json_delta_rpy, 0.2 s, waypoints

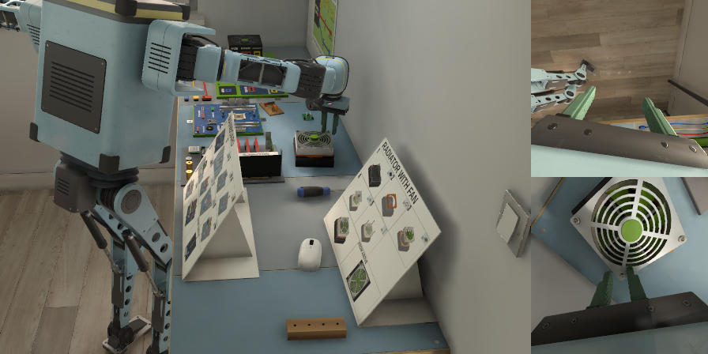R 548 -418 76, 0 0 -100, -23 97 0, 26. L 241 418 263, 0 2 -100, 91 41 1, 82. Base. Camera -1086 -1295 1021, 70 49 -53, 58 -81 2

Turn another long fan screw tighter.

{"right": {"position": {"x": -0.6, "y": 3.1, "z": 6.5}, "rotation": {"roll": 0.1, "pitch": 0.2, "yaw": 1.0}}, "left": {"position": {"x": -0.5, "y": 1.0, "z": -0.5}, "rotation": {"roll": -0.1, "pitch": 0.0, "yaw": 0.0}}}
